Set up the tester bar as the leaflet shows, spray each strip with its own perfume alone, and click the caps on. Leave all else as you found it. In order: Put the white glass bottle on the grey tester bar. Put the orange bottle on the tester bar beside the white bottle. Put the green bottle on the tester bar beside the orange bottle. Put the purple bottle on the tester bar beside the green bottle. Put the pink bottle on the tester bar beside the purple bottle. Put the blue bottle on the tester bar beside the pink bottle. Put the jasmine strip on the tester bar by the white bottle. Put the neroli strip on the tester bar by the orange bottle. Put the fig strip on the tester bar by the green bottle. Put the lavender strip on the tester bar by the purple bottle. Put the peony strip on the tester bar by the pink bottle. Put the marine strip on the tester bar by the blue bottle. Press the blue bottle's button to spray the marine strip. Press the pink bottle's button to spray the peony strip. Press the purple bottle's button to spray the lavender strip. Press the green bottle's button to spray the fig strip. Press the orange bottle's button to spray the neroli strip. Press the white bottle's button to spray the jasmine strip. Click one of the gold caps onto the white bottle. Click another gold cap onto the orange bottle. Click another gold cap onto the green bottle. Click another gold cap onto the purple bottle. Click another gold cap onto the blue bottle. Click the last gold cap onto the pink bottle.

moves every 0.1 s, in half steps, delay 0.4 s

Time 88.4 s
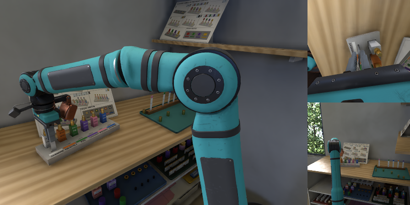C522 R403599386500600500421500561013

R562472564
R578502582500502500500
R594528597
R605538606500504500500
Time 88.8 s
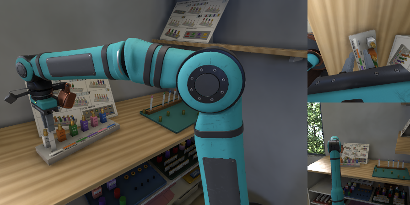C522 R404585386500600500421500561028

R611542614
R614542619502504499500
R616536620503504500500
R616528620
